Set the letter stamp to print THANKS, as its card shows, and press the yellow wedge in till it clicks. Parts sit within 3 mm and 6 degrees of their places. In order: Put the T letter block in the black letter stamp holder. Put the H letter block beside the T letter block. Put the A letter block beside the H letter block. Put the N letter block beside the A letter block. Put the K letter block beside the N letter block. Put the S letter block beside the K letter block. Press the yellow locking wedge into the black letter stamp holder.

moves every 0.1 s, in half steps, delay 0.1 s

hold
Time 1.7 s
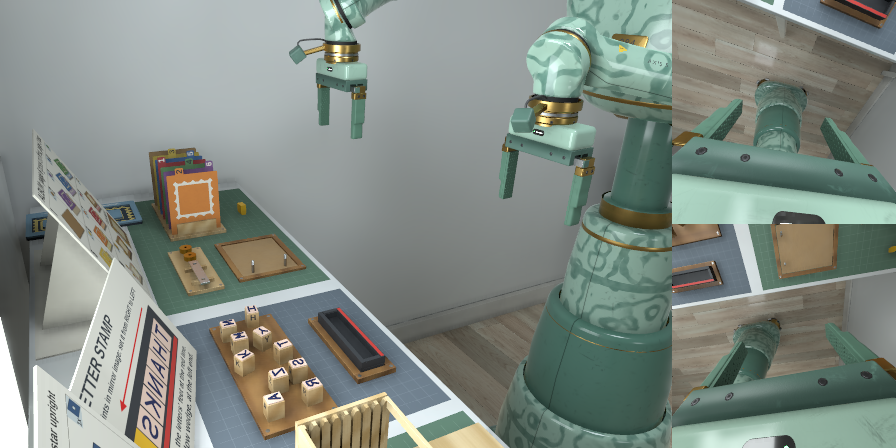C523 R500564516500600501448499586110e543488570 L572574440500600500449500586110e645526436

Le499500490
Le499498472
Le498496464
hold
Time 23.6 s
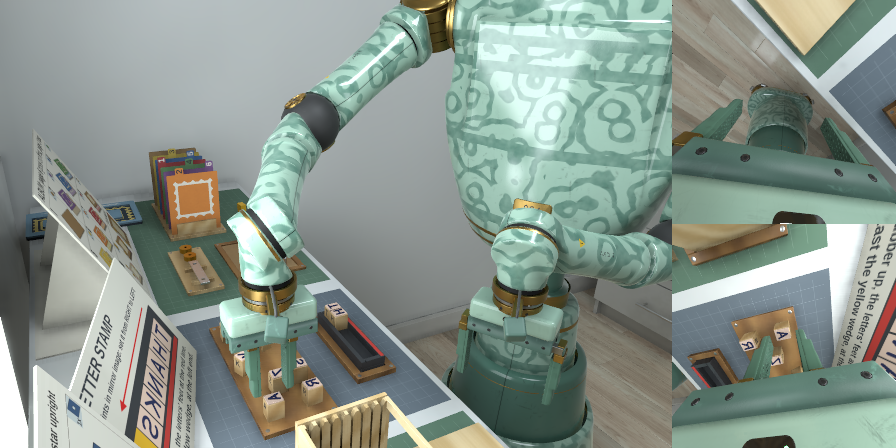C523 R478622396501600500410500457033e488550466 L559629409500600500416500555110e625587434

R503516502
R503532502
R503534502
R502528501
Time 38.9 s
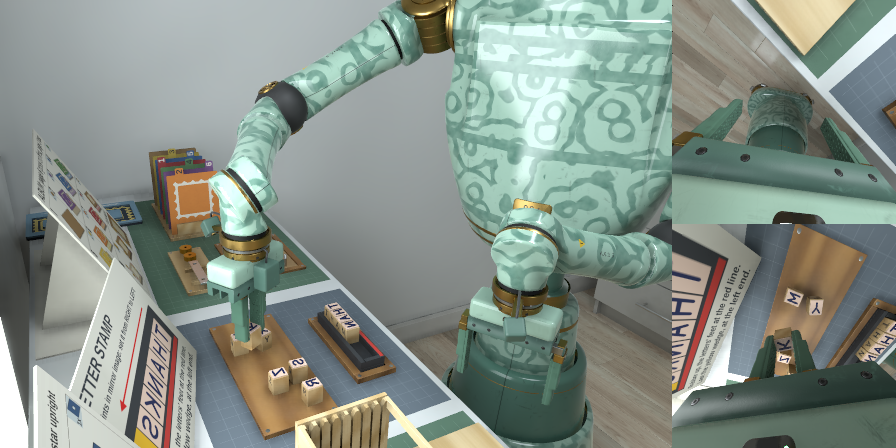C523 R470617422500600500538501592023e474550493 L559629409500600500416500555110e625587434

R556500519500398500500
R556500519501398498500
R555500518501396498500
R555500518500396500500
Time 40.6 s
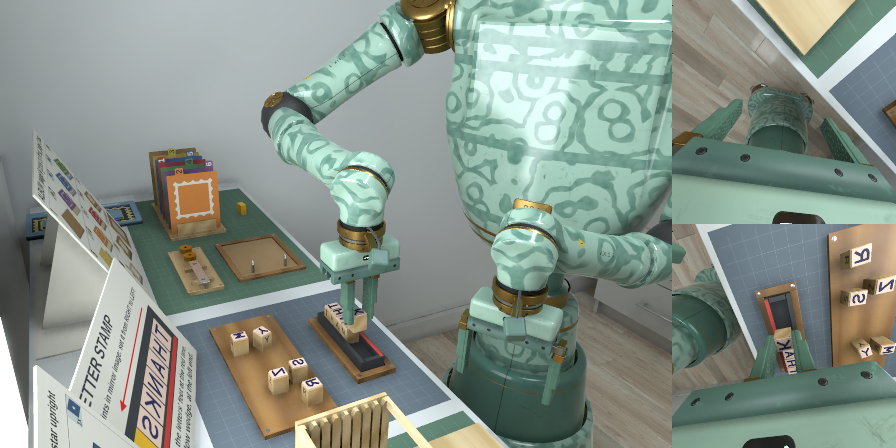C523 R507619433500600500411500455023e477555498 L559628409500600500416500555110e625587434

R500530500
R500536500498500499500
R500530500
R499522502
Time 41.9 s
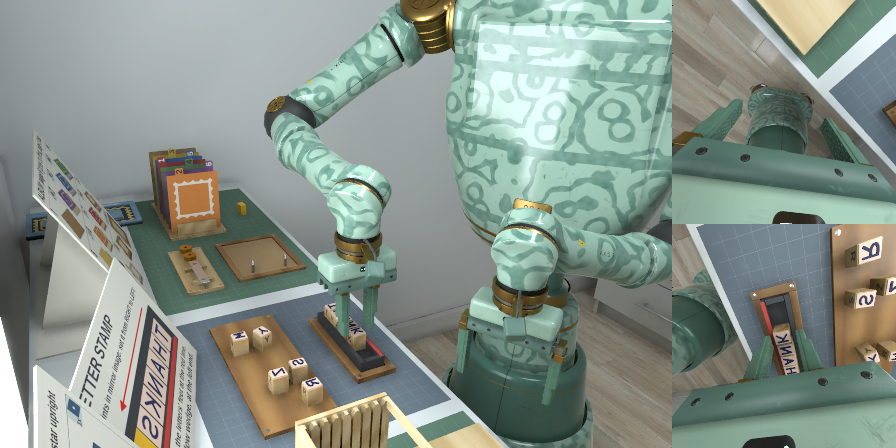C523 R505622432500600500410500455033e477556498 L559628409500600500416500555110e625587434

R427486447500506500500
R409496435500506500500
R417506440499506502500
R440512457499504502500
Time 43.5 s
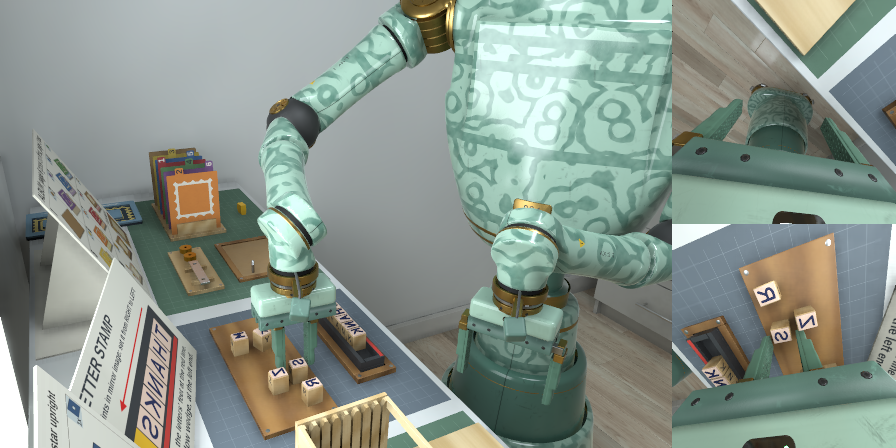C523 R484629418500600500408500461033e480556488 L559629409500600500416500555110e625587434

hold
R502500501500500500486
hold
R500500500
R500500500
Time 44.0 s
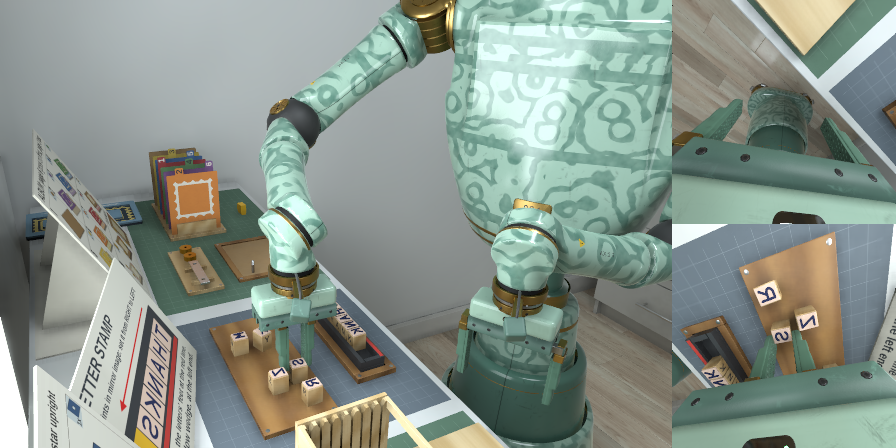C523 R484629418500600500408500461023e480556488 L559628409500600500416500555110e625587434

R500500500499500502494
hold
hold
R500486500
R500472500
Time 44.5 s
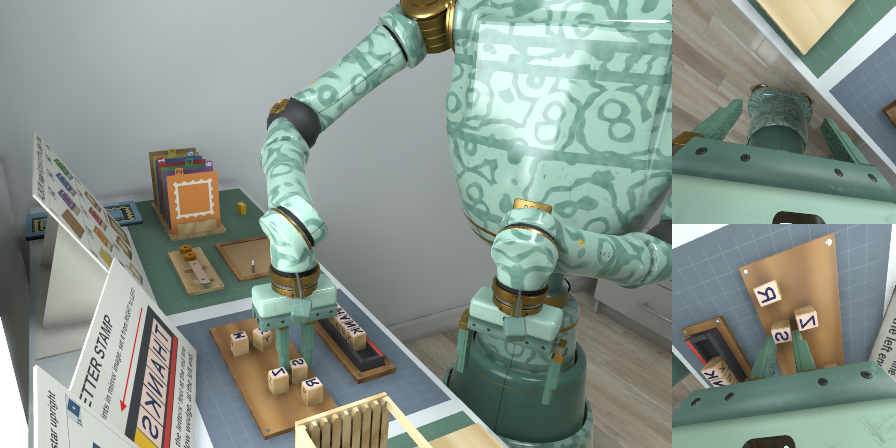C523 R484629418500600500408500461023e480556488 L559629409500600500416500555110e625587434

R502460501
R501454503501496498500
R508458503501478498500
R514468504502456501500
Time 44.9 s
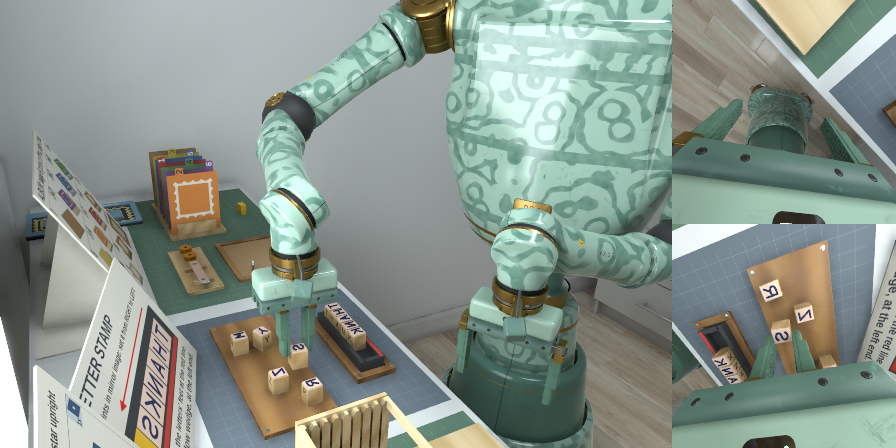C523 R484620418500600499409500458023e477552489 L559628409500600500416500555110e625587434

R522482507500426500500
R528494508500404500500
R530500512500396500500
R531500510500396500500
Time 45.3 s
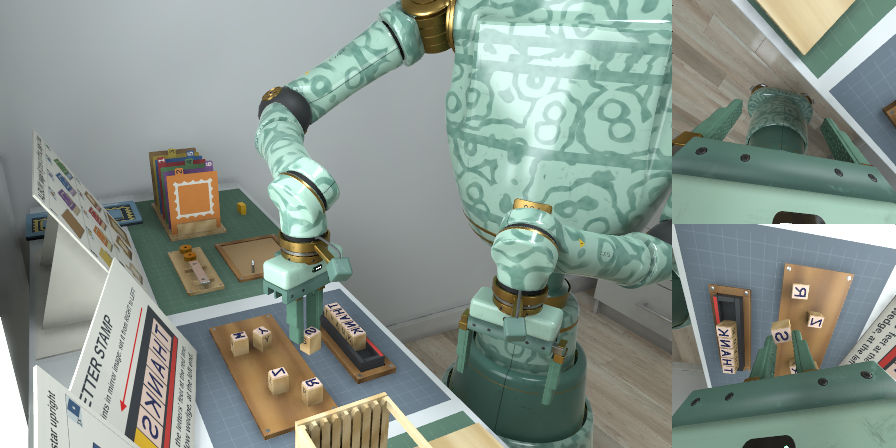C523 R489617419500600500449500414023e477552490 L559629409500600500416500555110e625587434

R531500510500396500500
R531500510500394500500
R531500510498394499500
R531500510498394499500
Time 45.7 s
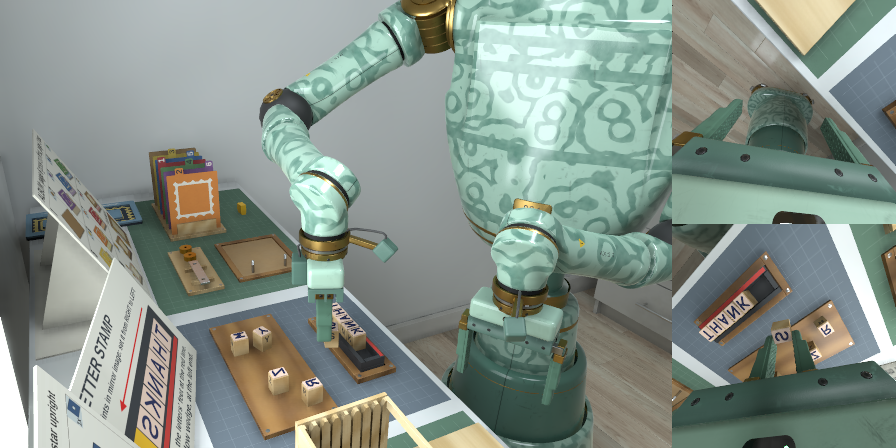C523 R496617422500600500526500403023e477553491 L559629409500600500416500555110e625587434

R531500510498396499500
R531498510500396500500e506510502
R531498510500394500500
R530500509498394499500
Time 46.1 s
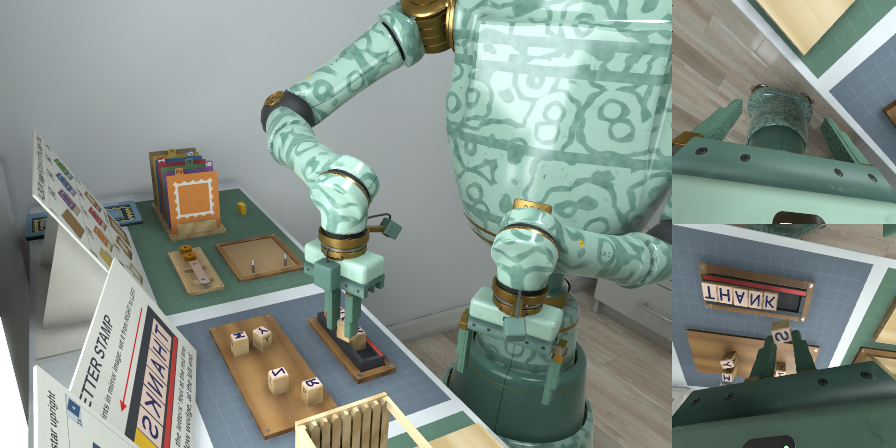C523 R503617424500600500587500451023e478555491 L559629409500600500416500555110e625587434

R530500509498394499500
R530500509498398499500
R525504509500416500500
R517510506500440500500
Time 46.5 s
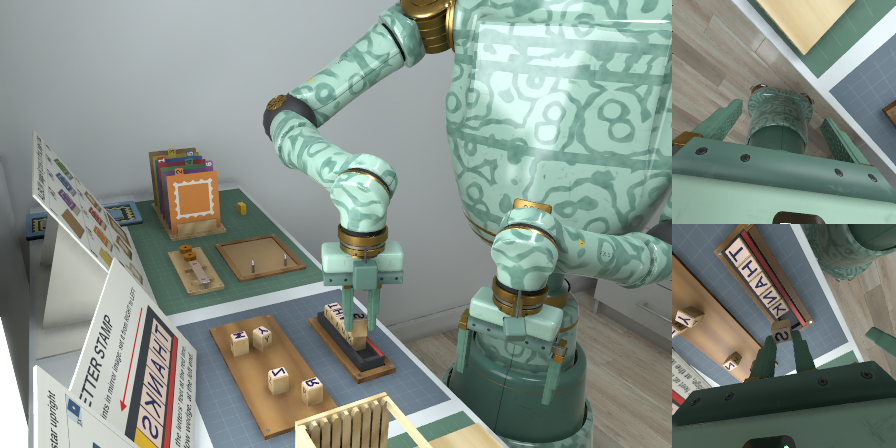C523 R509617425500600500597500525023e479555490 L559628409500600500416500555110e625587434

R510508504500468500500
hold
hold
hold
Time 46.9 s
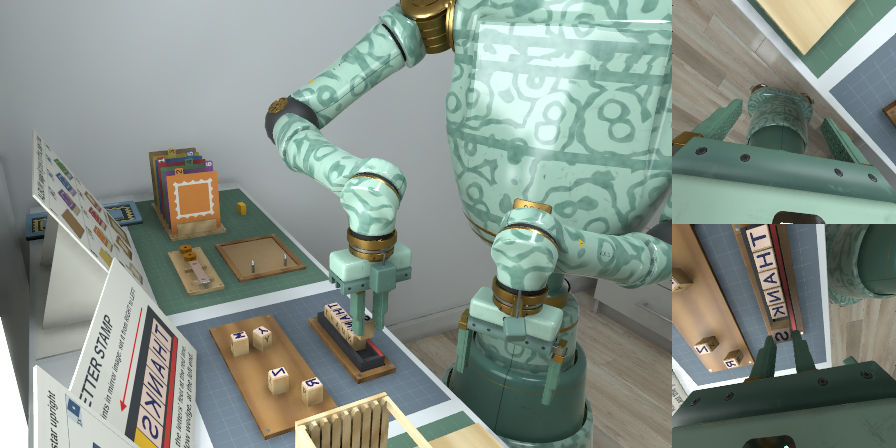C523 R511619426500600500589500545023e479556490 L559628409500600500416500555110e625587434

R500516500500498500500
R498532499
R500536500497500501500
R500530500497500501500
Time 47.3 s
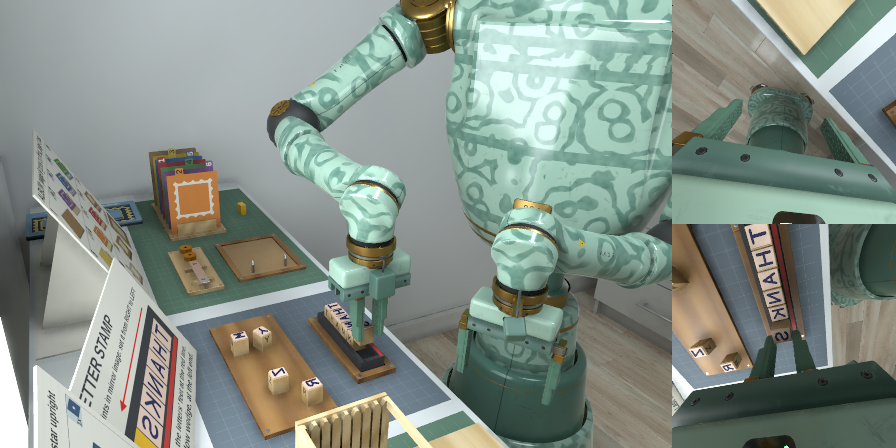C523 R510623426500600501589500545023e481558491 L559629409500600500416500555110e625587434

R501522503
R500512504500500500510
R498506503
hold
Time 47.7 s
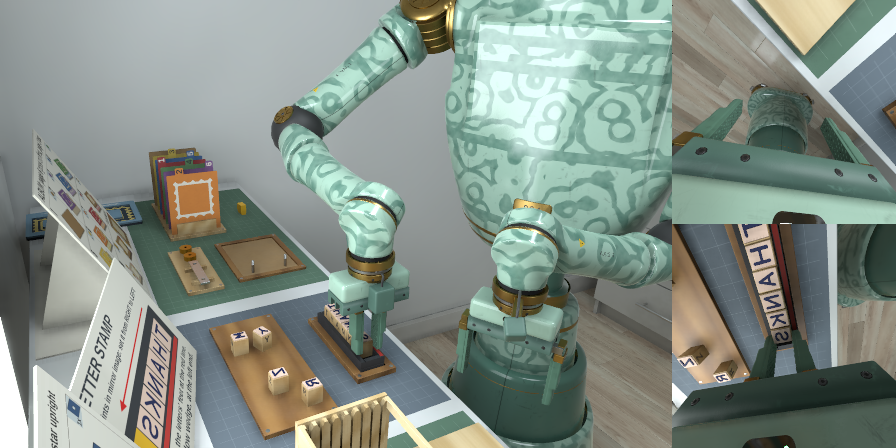C523 R510628426500600500589500546033e482560491 L559629409500600500416500555110e625587434

hold
hold
hold
R499480502
R498462506500502500500
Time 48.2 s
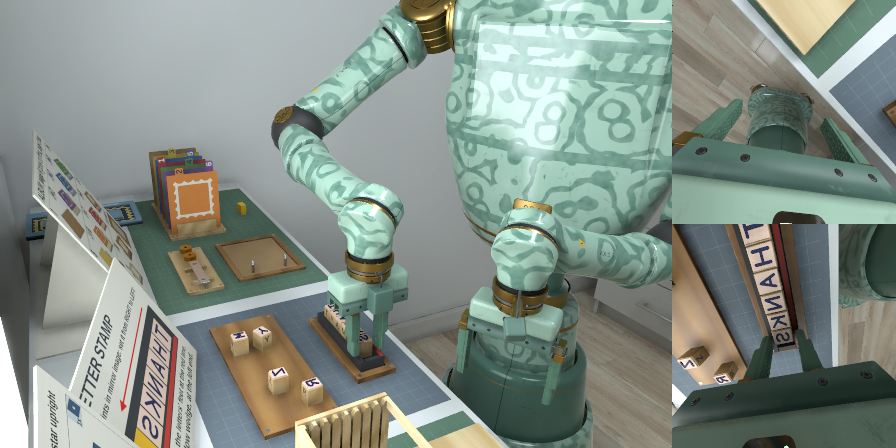C523 R510626427500600500589500546033e481559492 L559629409500600500416500555110e625587434

R490466522500518500500
R479478544500538500500
R466486576501564498500
R454488599501584498500
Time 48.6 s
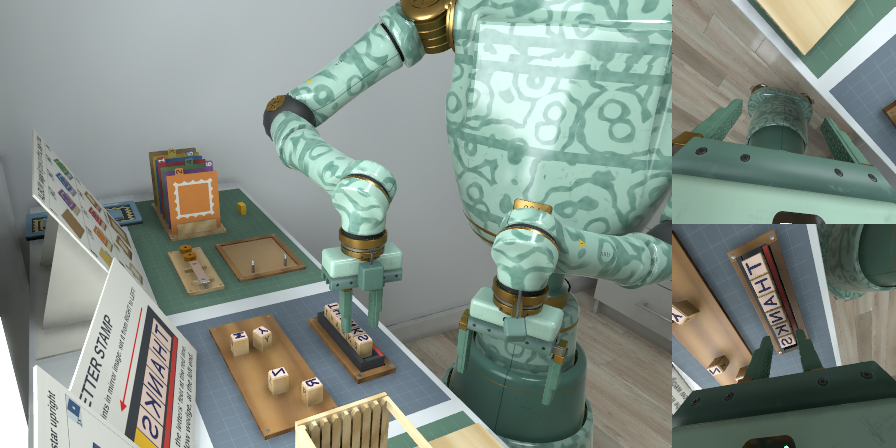C523 R506621436500600499598500519033e476555501 L559629408500600500416500555110e625587434

R450490608503592499500
R450490608503592499500
R448490607503592499500
R448490607501592498500
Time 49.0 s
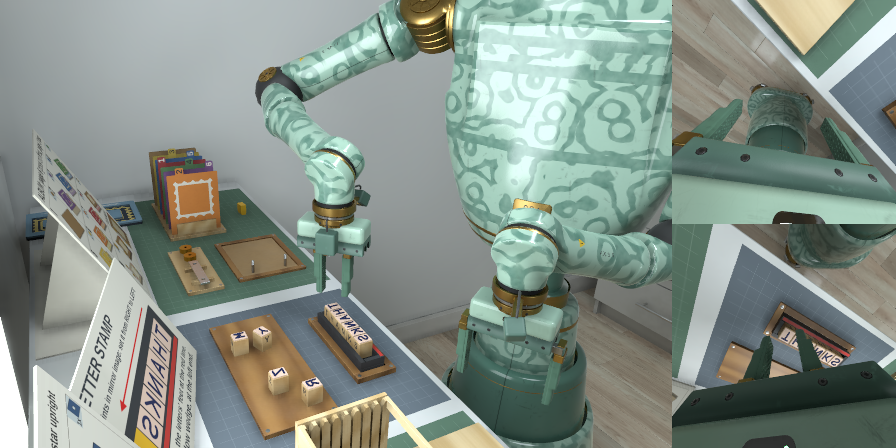C523 R495618460500600500588500452033e471544525 L559629409500600500416500555110e625587434

R449490610501594498500
R451490611503592499500
R452490609503592499500
R452490609503592499500
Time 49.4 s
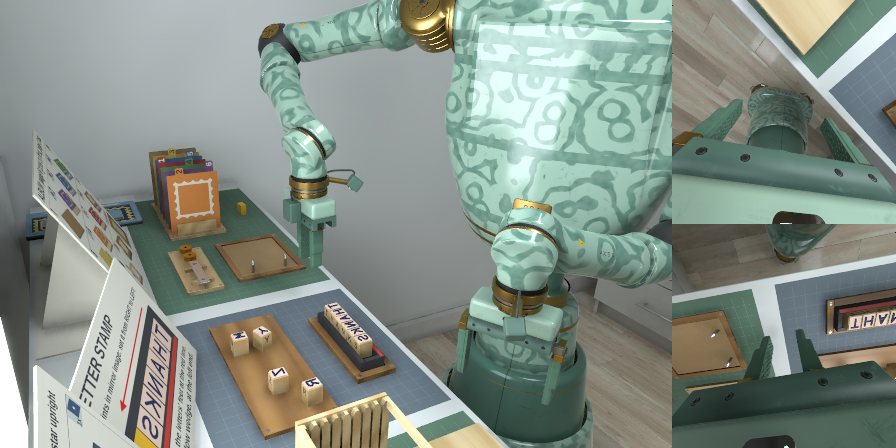C523 R484616484500600499535500406033e471523544 L559629409500600500416500555110e625587434

R455488611503592499500
R458488611500592500500
R460488612500592500500
R462488616501592498500
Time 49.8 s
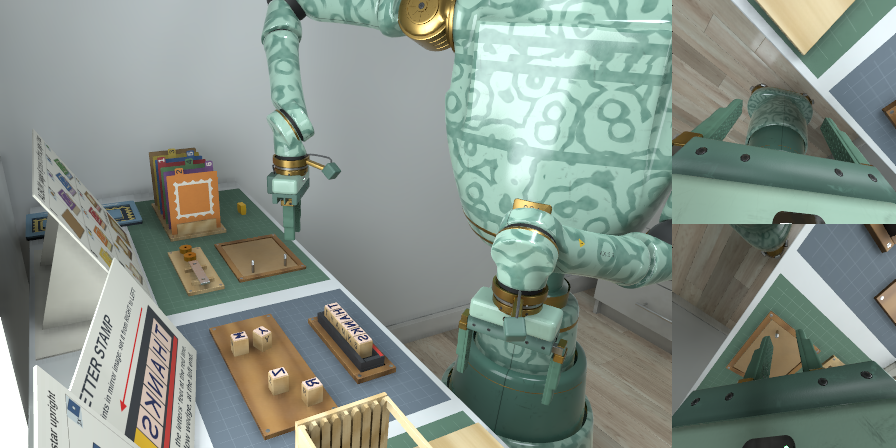C523 R475614508500600499467499406033e476501553 L559629409500600500416500555110e625587434

R462490616503592499500
R463490614503592499500e525448516
R461490613500592500500
R457488612500592500500
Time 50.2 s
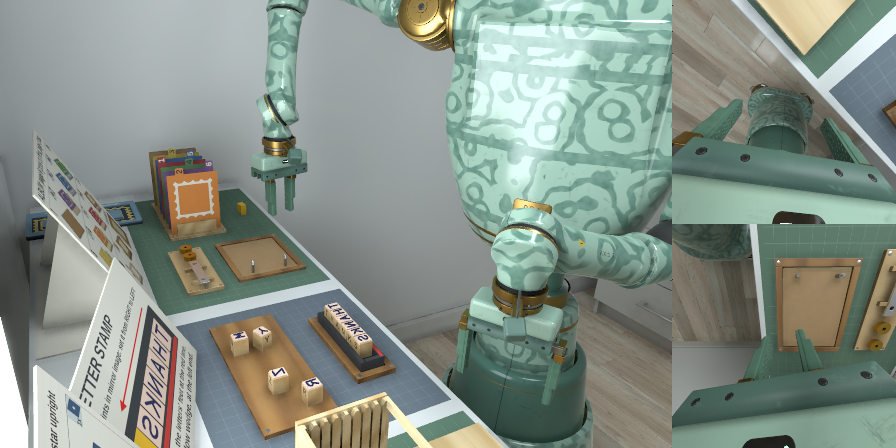C523 R467612534500600499413500450033e481489555 L559628409500600500416500555110e625587434

R450490613502592501500
R443492611502592501500
R441496607502592501500
R439500603500592500500
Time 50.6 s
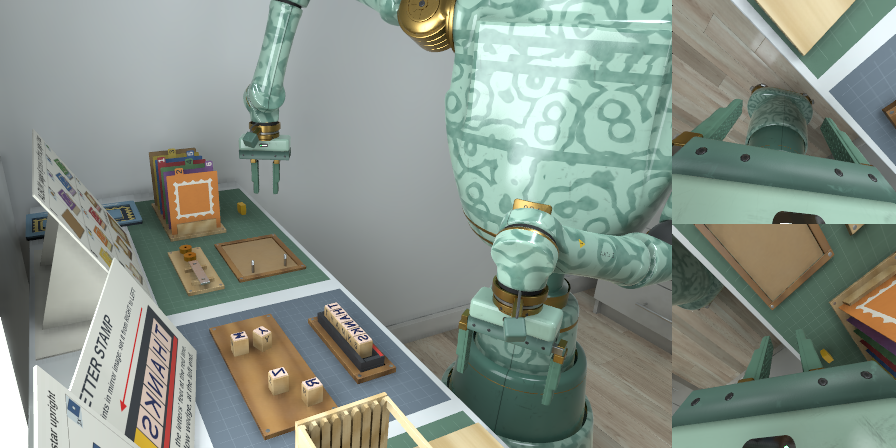C523 R456610558499600500402499517033e486489561 L559628409500600500416500555110e625587434

R434502600501592498500
R433506595500590500500e507556523
R436524582500580500500e501576517
R445542564500566500500e480588494
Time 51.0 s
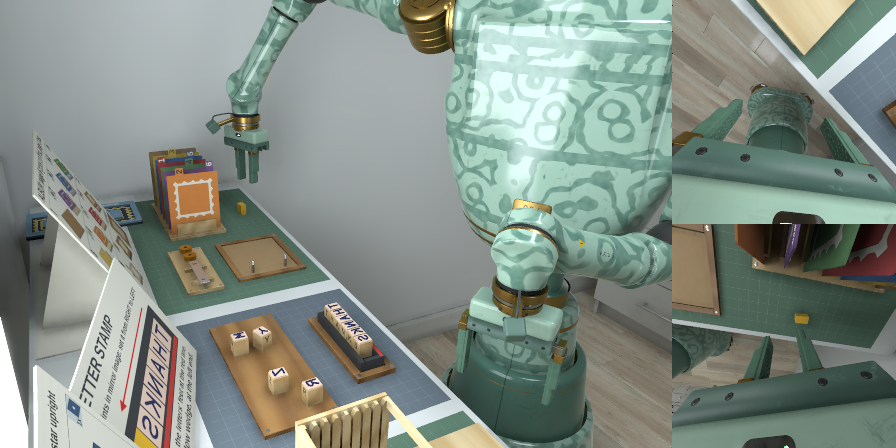C523 R442612579500600499433501574033e487502566 L559628409500600500416500555110e625587434

R462552533502538501500e474576481
R484548506e480550483
R499528497e488524490
Re496506495
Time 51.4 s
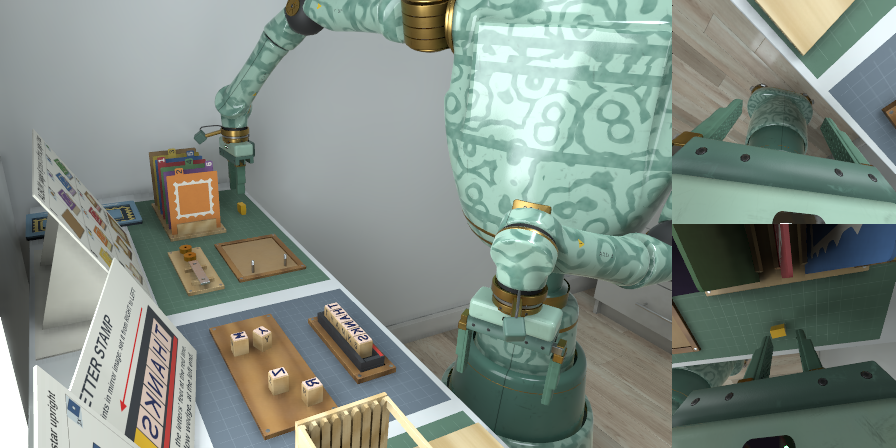C523 R438622582500600499447501585033e483514562 L559628409500600500416500555110e625587434

R502502501502500501500
hold
hold
hold
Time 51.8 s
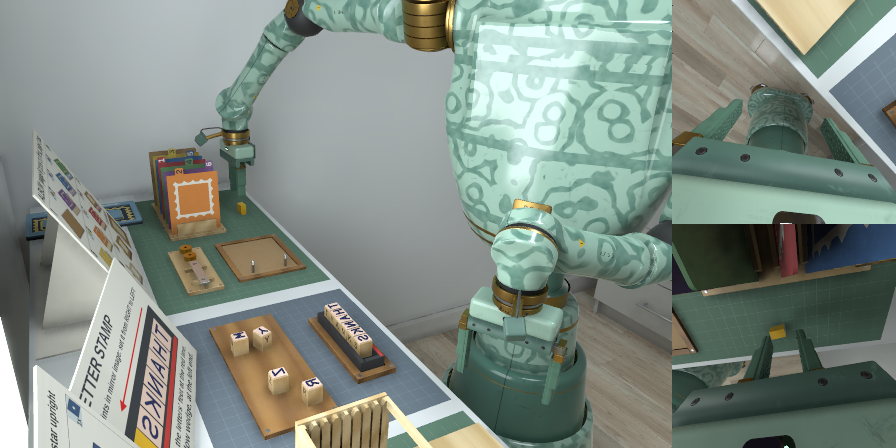C523 R438622583499600500447500585033e482514562 L559628409500600500416500555110e625587434

hold
hold
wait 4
R508496491501500498500
R512490484501498498500
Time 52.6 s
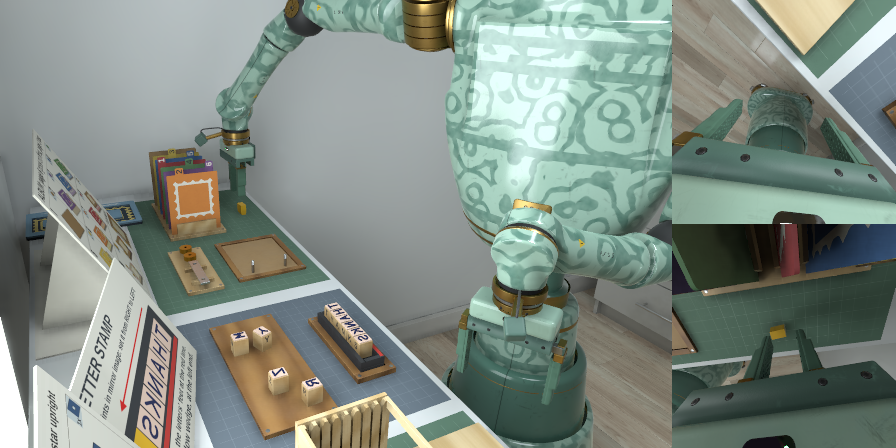C523 R438622582500600500447500585033e483513562 L559628409500600500416500555110e625587434

R509490489
hold
hold
hold
R501498498 L500498500
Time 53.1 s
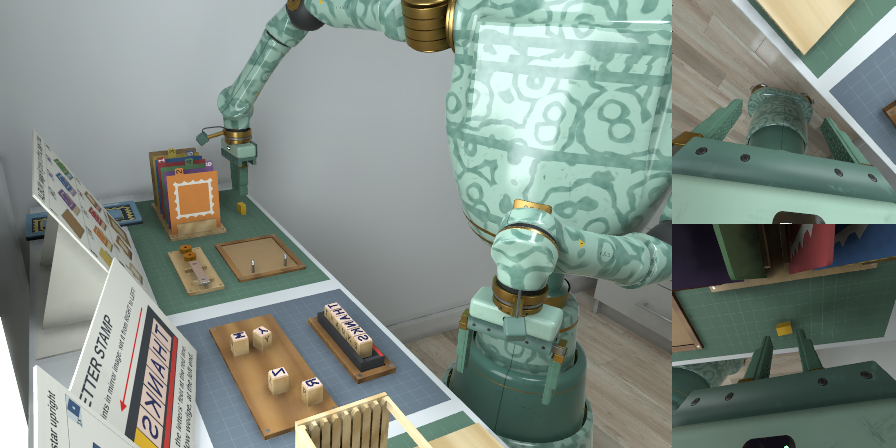C523 R439621580500600501446500584033e483511563 L559628409500600500416500555110e625587434

Re504502505 Le495508504
Re507506507 Le492516509
R500500500e507506504 Le492518509
R500500500 L500500500
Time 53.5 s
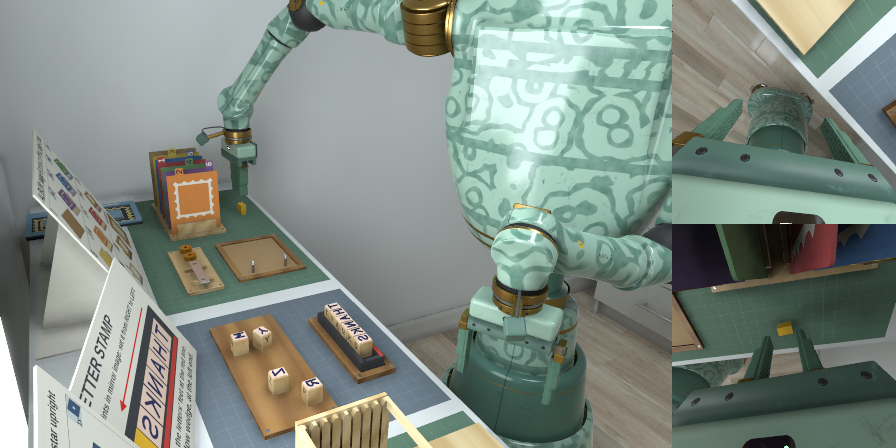C523 R439621580500600501446500584033e485511564 L559628409500600500416500555110e624590436

hold
hold
hold
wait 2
Re515508514
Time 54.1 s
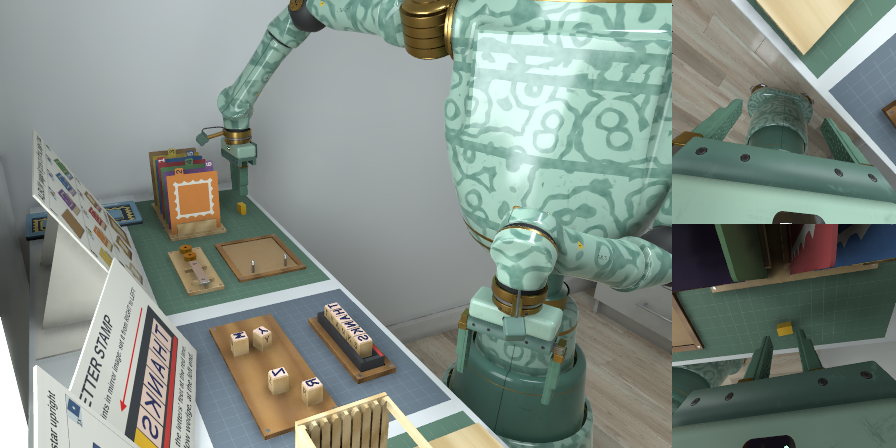C523 R439621580500600501446500584033e485511564 L559629409500600500416500555110e624590436

Re523516524
R501500498e524520525
R501500498498500499500e531526527
Re532528525
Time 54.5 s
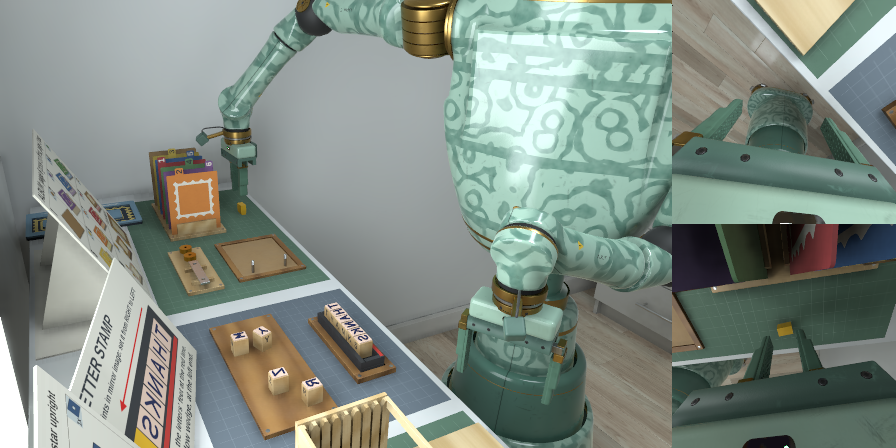C523 R439621580500600501446500584033e490516570 L559628409500600500416500555110e624590436

Re534530524
R499498497e533532523
Re536540518
R500500500500498500500e535544515
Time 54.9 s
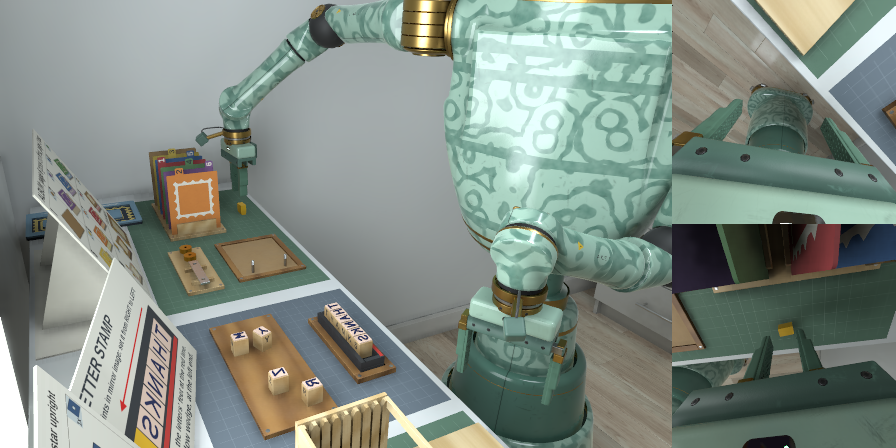C523 R439621580500600500446500584033e498523574 L559629409500600500416500555110e624591436

R500500500e533552512
R499500497e532554506
Re528554501
Re527558496
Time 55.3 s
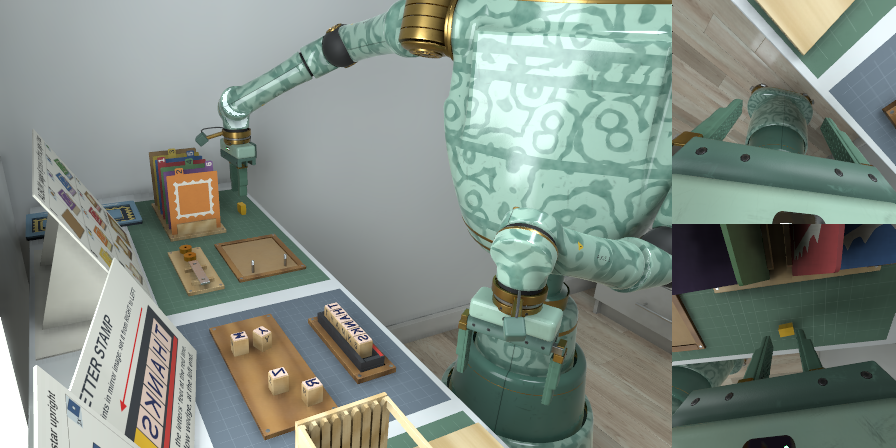C523 R439621580500600500446500584033e504535576 L559628409500600500416500555110e624590436

R500500500e525562490
Re520562484
R498508499e510552480
R498524499499500502500
